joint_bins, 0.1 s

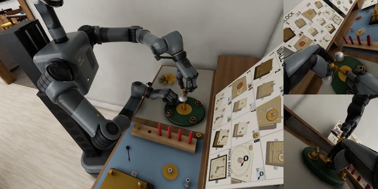R joints 40 41 -81 107 -31 -102 108, 563 -123 41, 64 -32 -70, 63 -32 71, 11, tips 17 33 123, 25 61 124, 6 61 124, -13 40 67. L joints 78 25 -62 85 70 -62 18, 604 -147 160, -1 -1 -100, -55 84 0, 19, tips 16 -29 124, 25 -64 125, 6 -65 125, -14 -42 56. Torso joints 562. Base. Camera 475 -691 629, -11 74 -66, 99 2 -14

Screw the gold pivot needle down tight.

128 128 128 128 128 128 128 67 128 128 128 128 128 128 128 128 128 128 128 128 130 124 123 131 105 112 176 66 128 129 128 128 127 128 128 128 128 128 128 128 128 128 128 128
